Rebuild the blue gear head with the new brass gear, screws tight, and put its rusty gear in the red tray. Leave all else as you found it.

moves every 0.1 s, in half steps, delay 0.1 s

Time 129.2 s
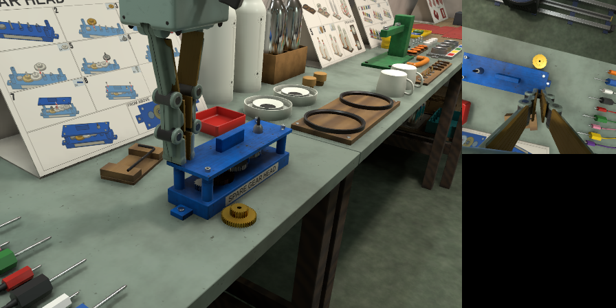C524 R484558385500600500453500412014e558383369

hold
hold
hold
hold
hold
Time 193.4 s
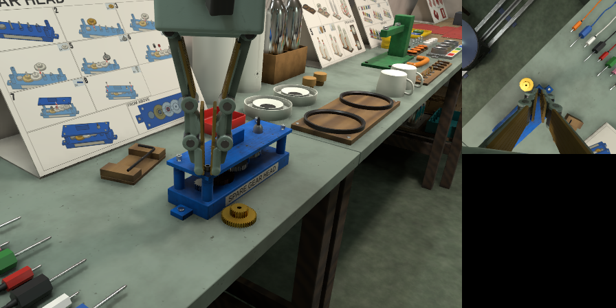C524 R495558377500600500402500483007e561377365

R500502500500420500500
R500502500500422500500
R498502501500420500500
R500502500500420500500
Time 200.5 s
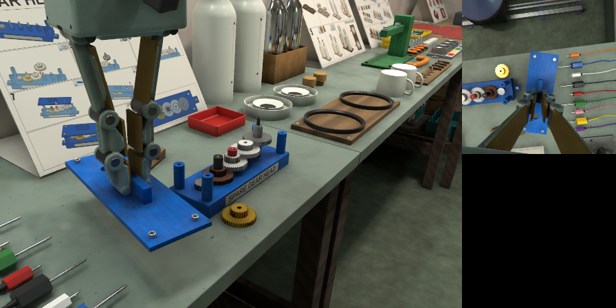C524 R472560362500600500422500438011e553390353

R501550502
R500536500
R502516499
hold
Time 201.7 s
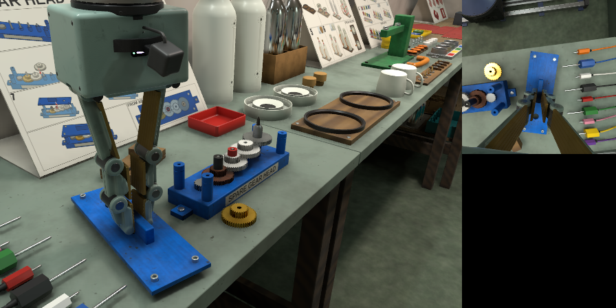C524 R472571362500600500422500438011e550398354

R500510500
hold
hold
hold
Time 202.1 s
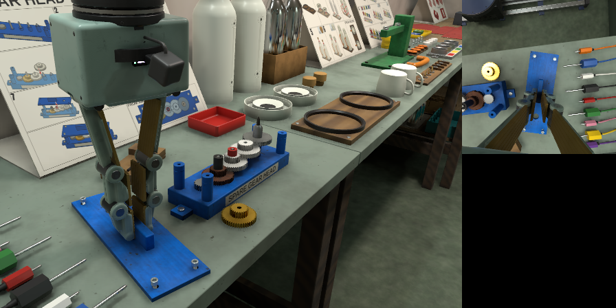C524 R472573362500600500422500438011e549399354

hold
R500500500500500500515
hold
hold
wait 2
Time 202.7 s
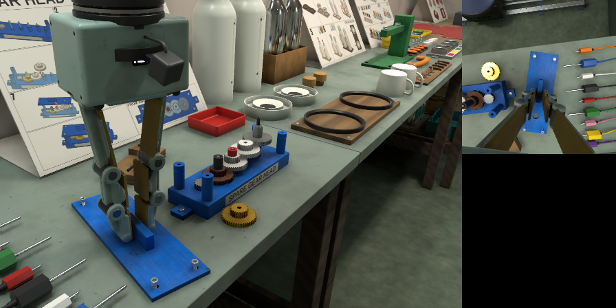C524 R472573362500600500422500438027e549399354

hold
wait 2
R500472500
R501444502
R505426507499506498500
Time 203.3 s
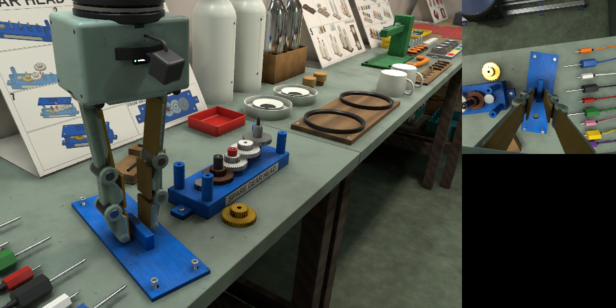C524 R472569363499600500422500438027e551395354

R512436514499514498500
R522458529499528498500
R534478542499540498500
R540494555499552498500
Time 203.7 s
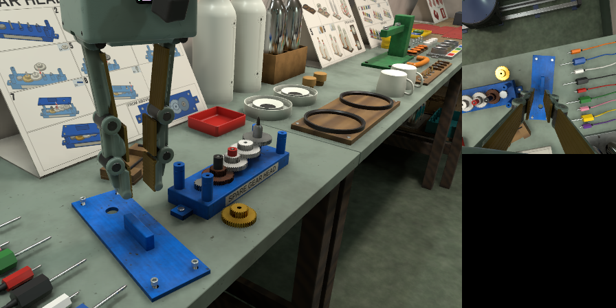C524 R476557367499600500413499451027e556385357

R551496560501560497500
R551492564501562497500
R550494562499560498500
R551496564501562497500
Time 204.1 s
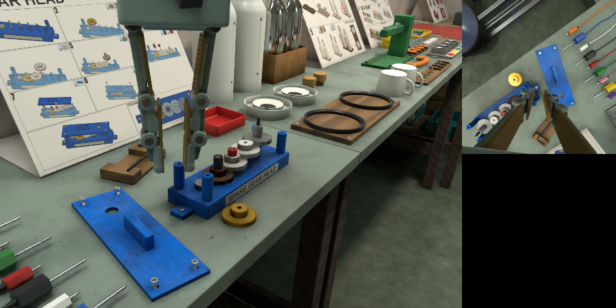C524 R486556380499600500400499493027e560379367

R552496561501562497500
R548494559501558497500
R544494557501554497500
R536498546501544497500
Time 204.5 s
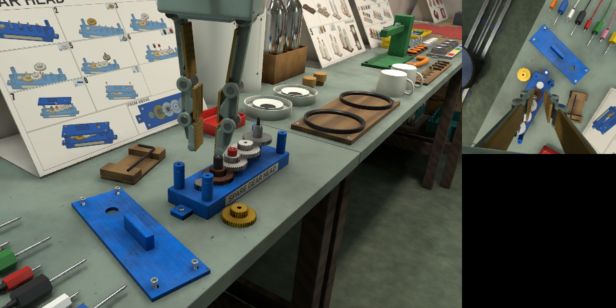C524 R497555393499600499407499537027e565374376

R528502534502534499500
R519512524502522499500
R513524515501514497500
R507534510501508497500
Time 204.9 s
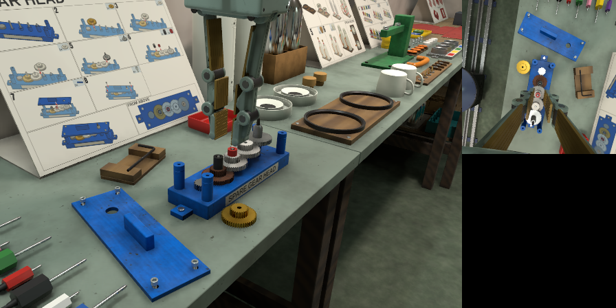C524 R503557399499600499418500558027e566375381

R502532503502502499482
R500520500
hold
hold
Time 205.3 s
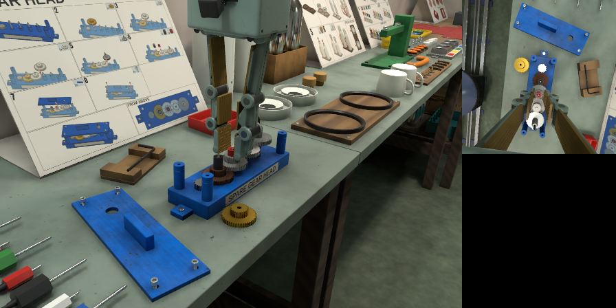C524 R503562400500600500420500559021e564378381

hold
hold
hold
hold
R497478499500500500504
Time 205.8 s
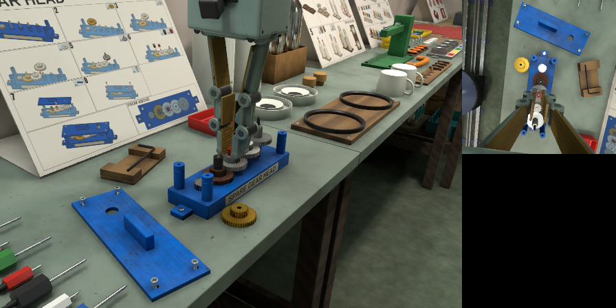C524 R503562400500600500419500559014e564378381

R493460500
R474458498
R457478493
R432496489
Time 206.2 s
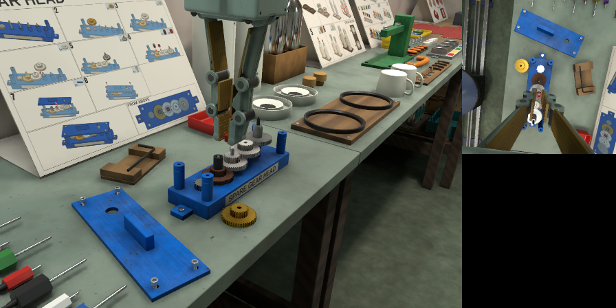C524 R500555400500600500419500559014e565375379

R416506487
R412514488
R422518488
R441530492
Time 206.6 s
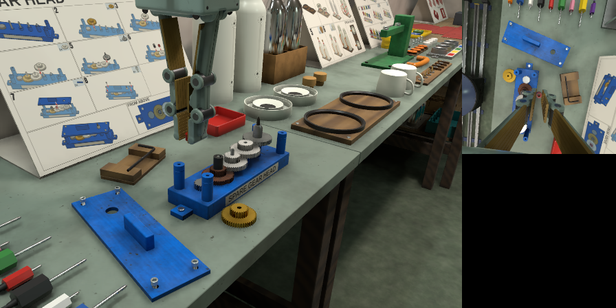C524 R483557398503600500419502559014e558388376

R461546496
R481554496
R493552497
R502542499
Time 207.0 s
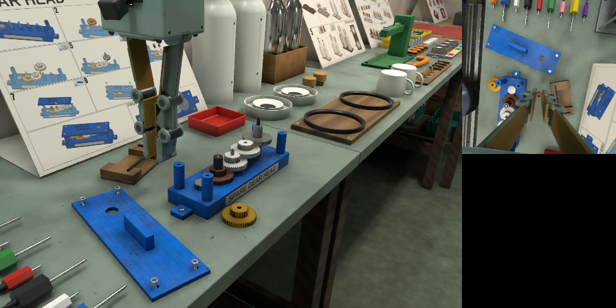C524 R475566397502600500420502559014e554398376

R503532501
R502518499
hold
hold
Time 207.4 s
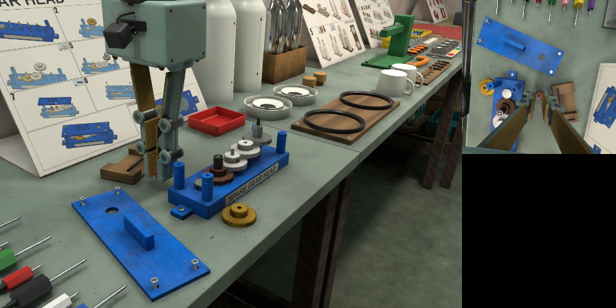C524 R476572397500600500419500559014e553401376

hold
R501508502
R501514502
R500516500
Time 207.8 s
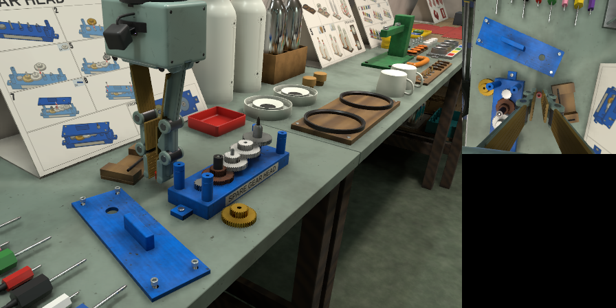C524 R476573397500600500419500559014e553402377

R500512500
R500508500501500502500
hold
hold
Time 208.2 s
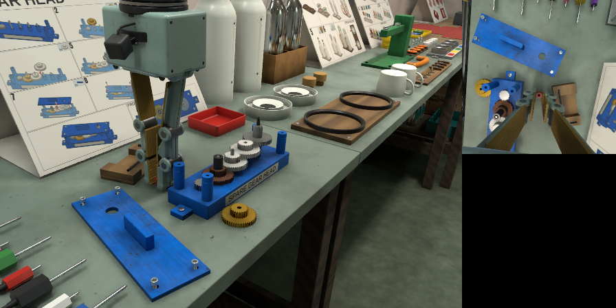C524 R476575397500600500419500559014e552403377

hold
R500500500500500500513
hold
hold
hold
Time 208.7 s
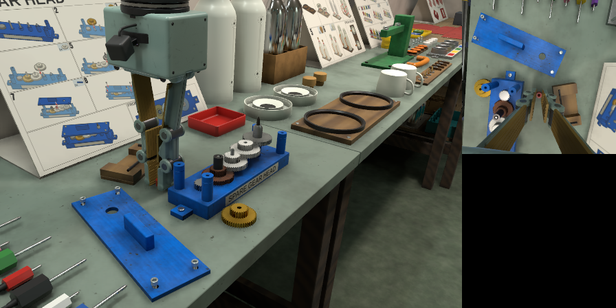C524 R476575397500600500419500559022e552403377

hold
hold
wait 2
R500474500
R500448500
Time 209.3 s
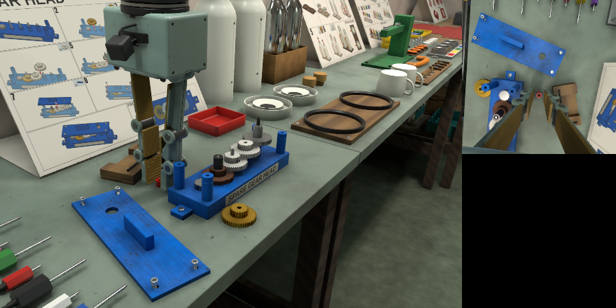C524 R476574397500600500419500559027e553401376

R502428499
R511432498
R530444494
R550458492
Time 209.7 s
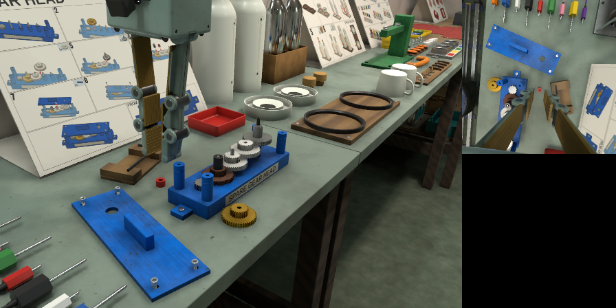C524 R479559396499600500419499559027e558388375

R566478491
R573486489
R565494489
R553502493
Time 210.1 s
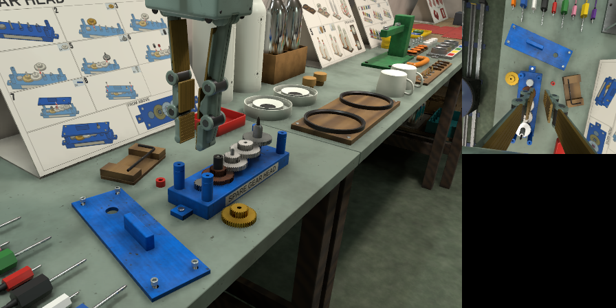C524 R493556394498600501419498559027e563377375

R535518495
R519534496
R509538499
R503530501
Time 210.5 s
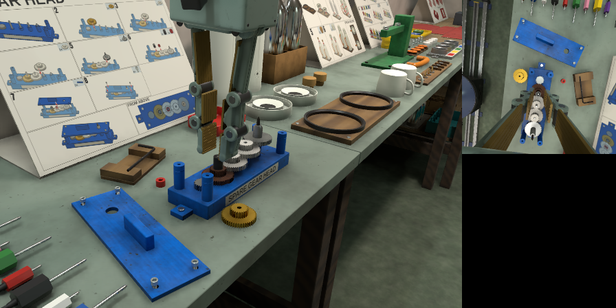C524 R498561393499600500419499559027e562379375

R500514500
hold
hold
R500500500500500500482
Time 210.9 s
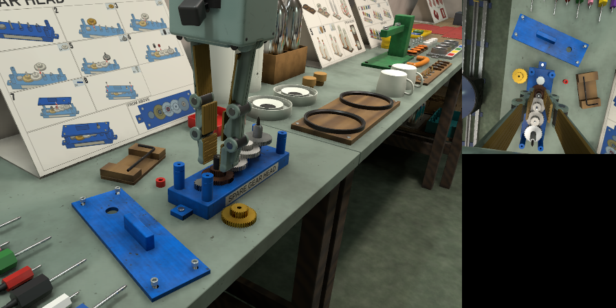C524 R498563393500600500419500559027e561380376

hold
hold
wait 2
R498500501500500500494
R498500501500500500504
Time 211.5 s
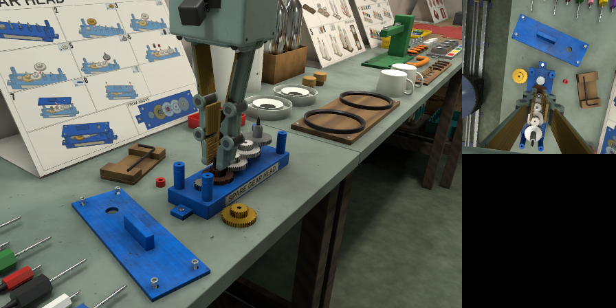C524 R498563393500600500419500559014e561381376

hold
hold
hold
hold
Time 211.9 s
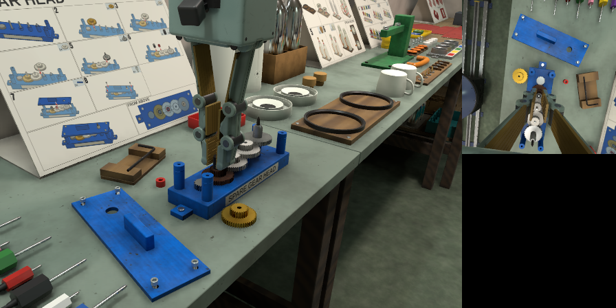C524 R498563393500600500419500559014e561381376

R498476501
R498454504
R492446517
R483462536
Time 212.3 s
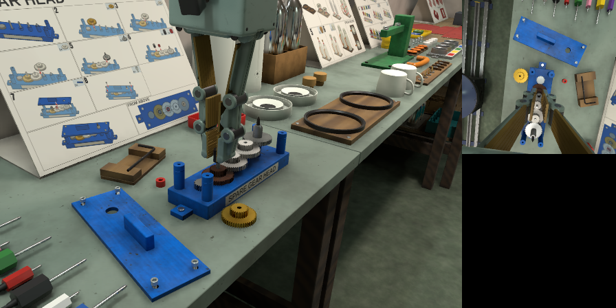C524 R498557393500600500419500559014e564375376

R476484557
R466500577
R457508593
R455510601
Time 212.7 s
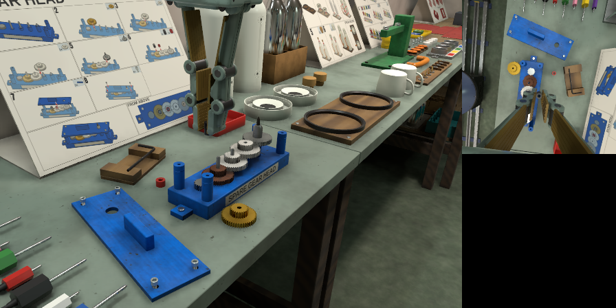C524 R492554407501600499419501559014e564381385

R458508594
R463512584
R472526565
R480544545
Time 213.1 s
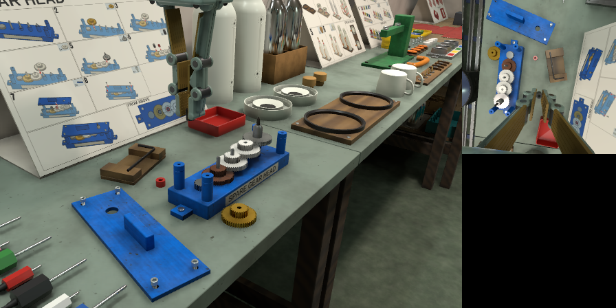C524 R484556426501600498419502559014e562393396

R489554522
R497554507
R500546500
R501536497
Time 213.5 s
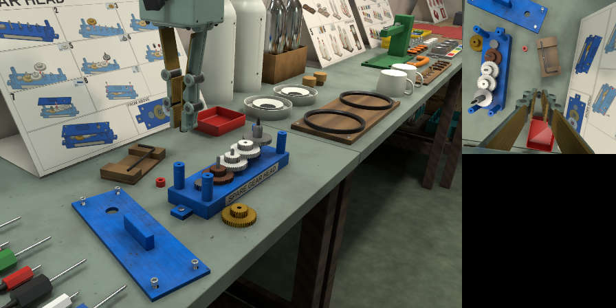C524 R482567431501600499420501559014e560402398

R501516497
R502504499
hold
hold
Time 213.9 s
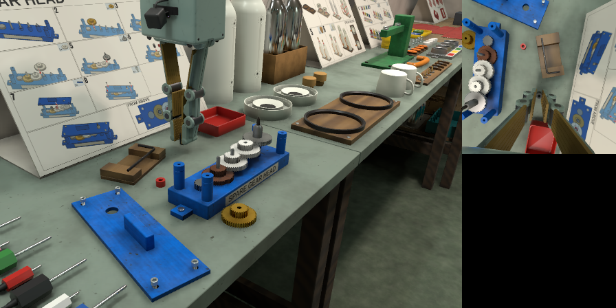C524 R482570431500600500419500559014e560403398

R500508500
R500514500
R500518500
R500514500
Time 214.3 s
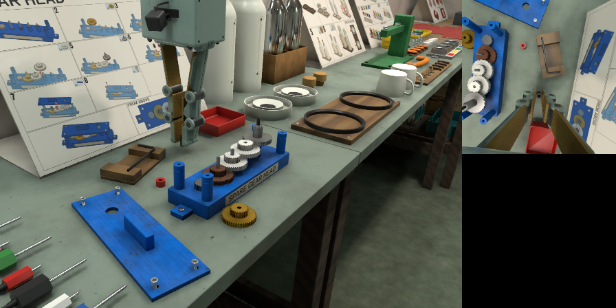C524 R482572431500600500419500559014e559405398

R500508500
hold
hold
R500500500500500500513
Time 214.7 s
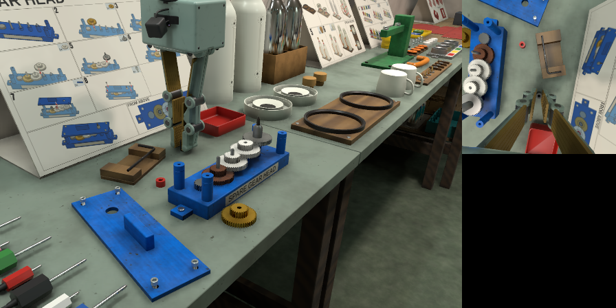C524 R482574431500600500419500559014e559406398

hold
hold
hold
hold
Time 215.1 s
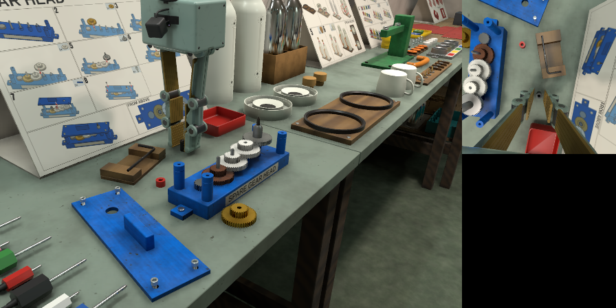C524 R482574431500600500419500559027e559406398

hold
R500474500
R500446500
R500422500
R500420500
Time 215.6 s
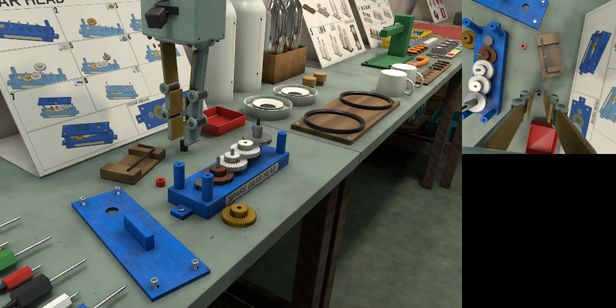C524 R482566430499600500419499559027e561398397

R509424496
R520430491
R540454480
R562474470
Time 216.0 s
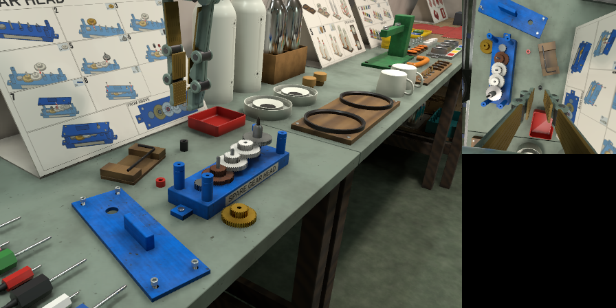C524 R485551429499600501419499559027e566384395

R582488460
R593488455
R590490458
R577496464
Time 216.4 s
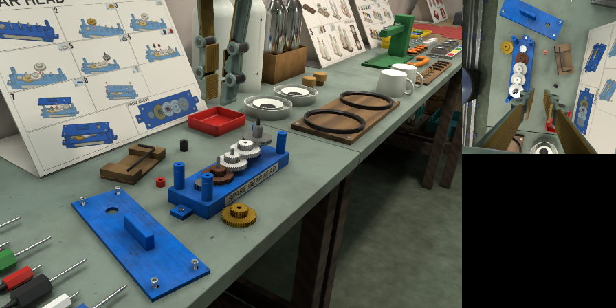C524 R502548420498600501419498559027e573369391

R558512472
R541528479
R521544488
R508550497
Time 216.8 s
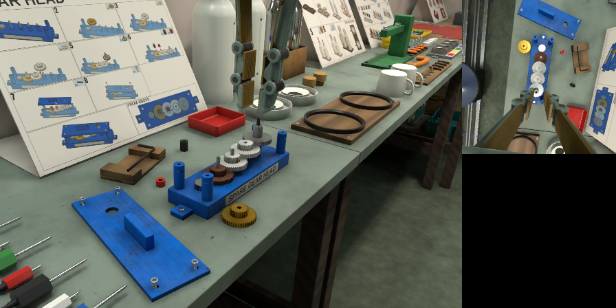C524 R514551415499600501420498559027e573368390

R498544501
R498532501
R502516499
R500506500
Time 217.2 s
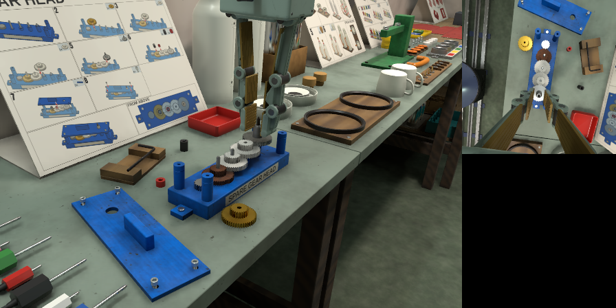C524 R514559415500600500419500559027e570374392

hold
R500500500500502500481
R500500500
R500498500500500500500
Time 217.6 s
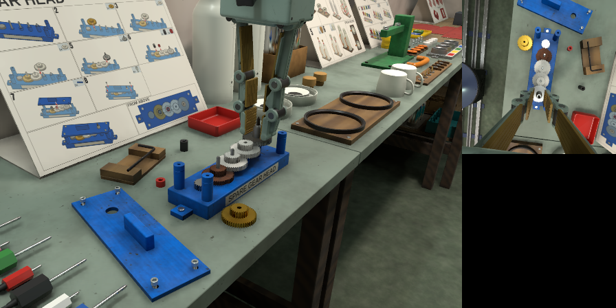C524 R514560415500600500420500560027e570374392

hold
hold
hold
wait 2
R498478501
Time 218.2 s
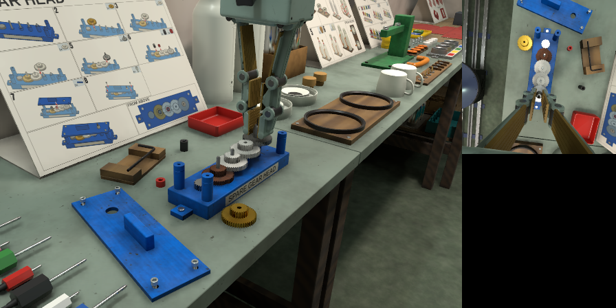C524 R514560415500600500420500560015e570374392

R493460505
R477460516
R460482530
R445502540
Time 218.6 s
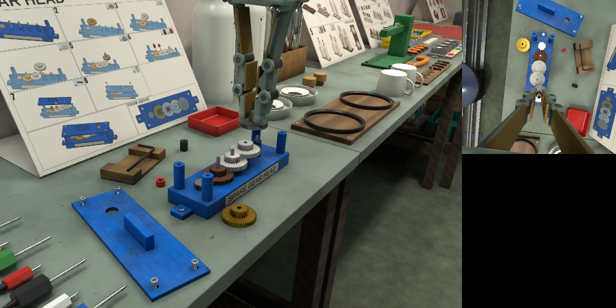C524 R510553418500600500420500560015e572371392

R439514545
R447532539
R463548528
R480554514
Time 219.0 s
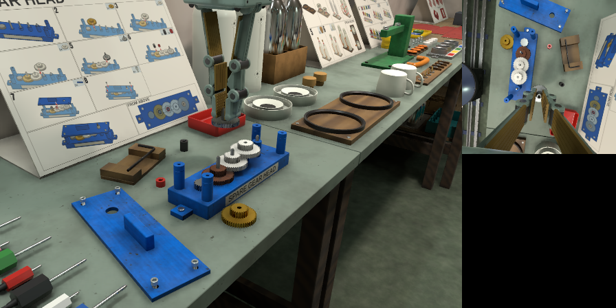C524 R499559426502600499420503560015e567384397

R493552505
R502544499
R502532499
R502518499
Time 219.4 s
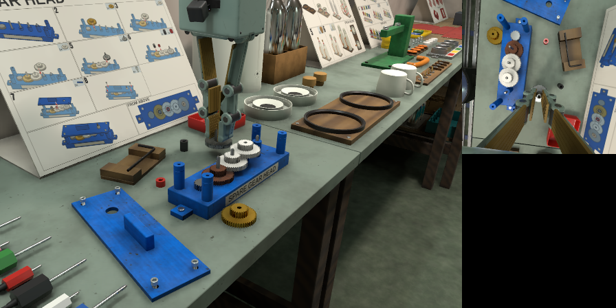C524 R498569427500600500420500560015e564391398

hold
hold
hold
hold
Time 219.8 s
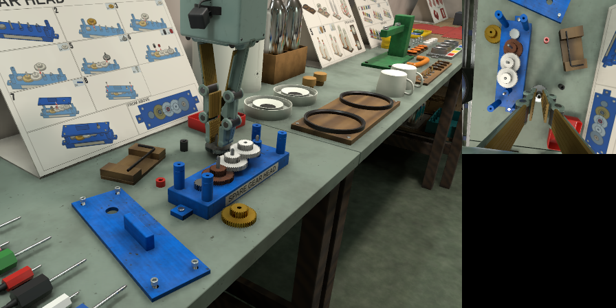C524 R498569427500600500420500560015e564391398

R499506498
R499512498
R502516499
R502512499
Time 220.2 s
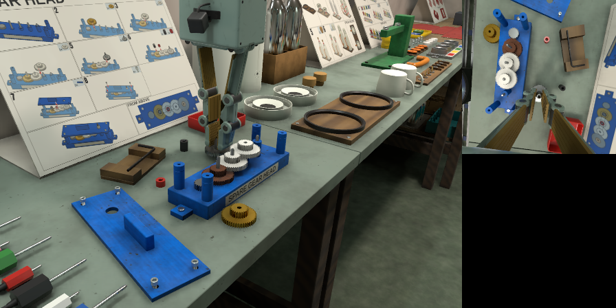C524 R498572427500600500420500560015e563393398

R500506500
R500502500
hold
hold
R500500500500500500513
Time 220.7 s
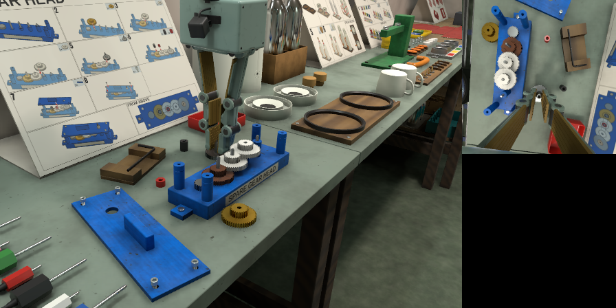C524 R498573427500600500420500560015e563394398

hold
hold
hold
hold
hold
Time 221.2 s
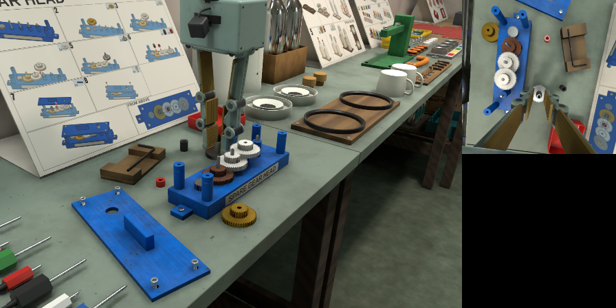C524 R498573427500600500420500560028e563394398

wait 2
R500472500
R502444499
R506426488
R513434474500500500508
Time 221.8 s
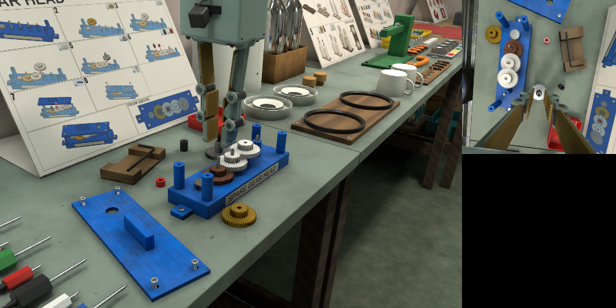C524 R499565426499600500420499560028e566385396

R526454453
R536472436
R536488436
R530494445
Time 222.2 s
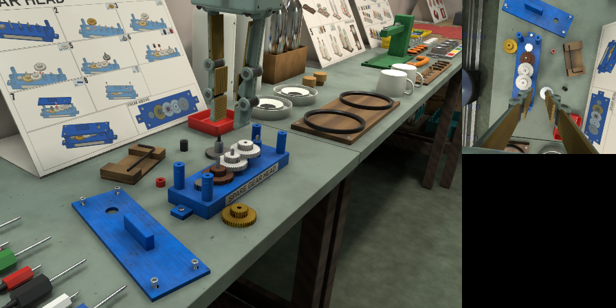C524 R504556415498600501420498560036e569374389

R523508460
R515522473
R510532486
R504532495
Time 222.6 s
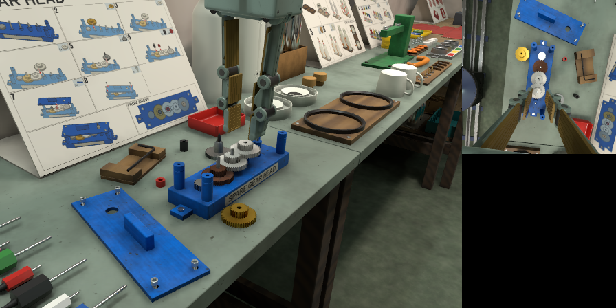C524 R509558407499600501420499560036e568374386

R500520500
hold
hold
R500500500500500500479
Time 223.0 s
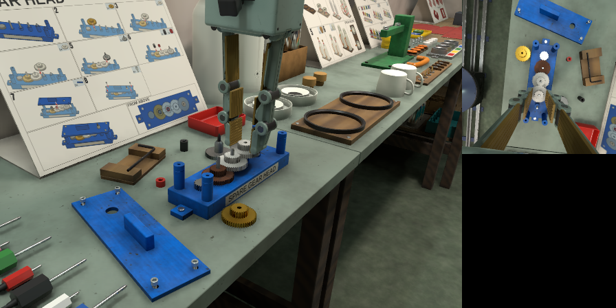C524 R509562407500600500420500560036e567376386

hold
hold
hold
hold
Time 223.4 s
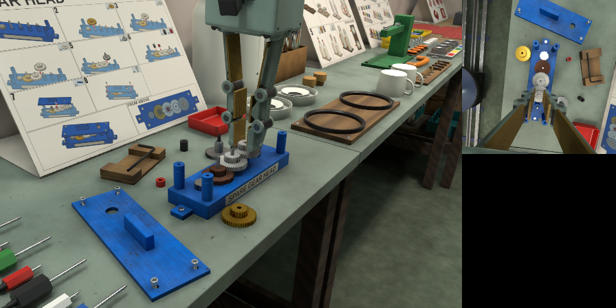C524 R509562407500600500420500560021e567376386

hold
R500500500500500500493
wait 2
R498476501
R497454502
R481450508
R463468516
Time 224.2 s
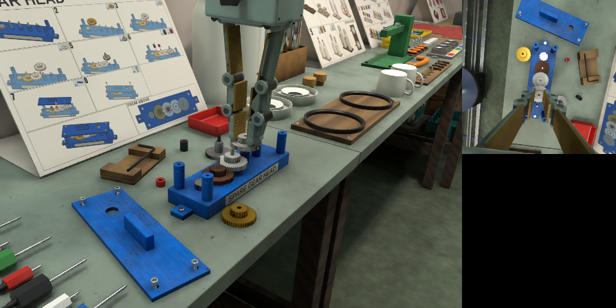C524 R508556408499600501420499560021e569371385

R443492527
R431508533
R433530529
R451548521
